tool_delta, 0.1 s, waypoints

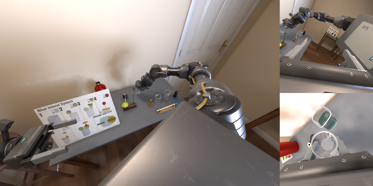R -9 587 595, -33 83 45, 94 32 9, 51. L -245 329 112, 93 7 35, 35 -34 -87, 110. Base. Head -42 48. Camera 719, 0 74 67, 100 0 0

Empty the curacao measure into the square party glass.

R483514513495500481495 L499499500
